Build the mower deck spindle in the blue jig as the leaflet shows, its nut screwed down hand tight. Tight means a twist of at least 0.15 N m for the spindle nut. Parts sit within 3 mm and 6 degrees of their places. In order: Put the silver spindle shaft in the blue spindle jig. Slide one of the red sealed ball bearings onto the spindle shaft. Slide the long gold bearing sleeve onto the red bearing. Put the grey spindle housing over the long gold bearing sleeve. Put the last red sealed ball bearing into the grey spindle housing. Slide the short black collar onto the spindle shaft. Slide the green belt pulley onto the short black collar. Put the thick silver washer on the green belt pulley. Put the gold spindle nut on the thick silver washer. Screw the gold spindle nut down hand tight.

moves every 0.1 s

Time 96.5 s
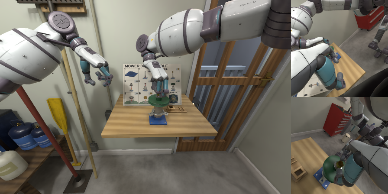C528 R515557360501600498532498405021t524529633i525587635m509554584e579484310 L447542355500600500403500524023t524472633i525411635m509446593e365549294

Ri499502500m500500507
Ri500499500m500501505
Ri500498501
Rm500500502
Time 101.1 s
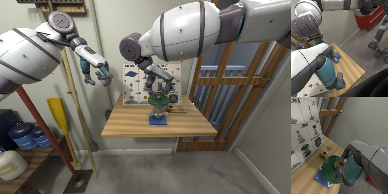C528 R517557359501600501600499497009t524537633i527575635m509556579e586485308 L447542355500600500403500524023t524472633i525411635m509446593e366549295

R497500502499561499500e464489504
R498500502499561500500
R499500502499559500500e493505505
R500500502498552501500
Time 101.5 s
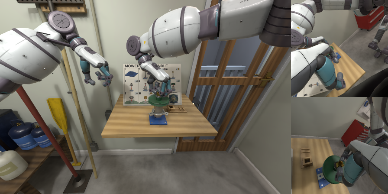C528 R516558359502600499564498423009t524537633i527575635m509556579e577483310 L447542355500600500403500524023t524472633i525411635m509446593e365549294

R499499502499540501500t501505498i501495498
R500500501499522501500t500501500i500499500
Rt500499500i500501500
hold
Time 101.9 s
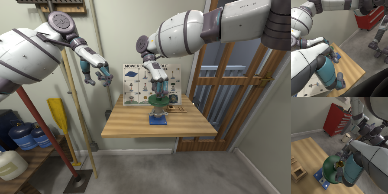C528 R516558359501600498532498405010t523536633i526577635m509556579e579485310 L447542355500600500403500524023t524472633i525411635m509446593e365549294

Rt500499500
Rt500498500i500500499
Rt500495500i499504500
Rt501491502i499510500m500499506
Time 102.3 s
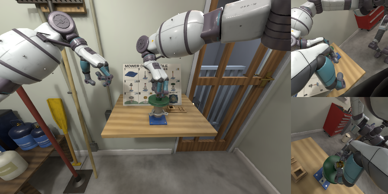C528 R516558359501600498532498405015t523532633i526580635m509556579e580485310 L447542355500600500403500524023t524472633i525411635m509446593e365549294

Rt501493500i499513500m500498509
Rt501497500i499508500m500499510
Rt500501499i499502500m500500507
Ri500499500m500500505
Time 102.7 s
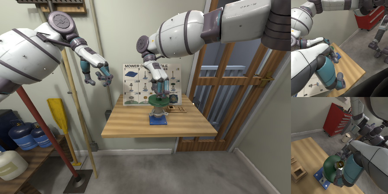C528 R516558359501600498532498405024t524528633i525589635m509554590e580485310 L447542355500600500403500524023t524472633i525411635m509446593e365549294

Rm500500504
hold
hold
R501500499500483500500e494496499
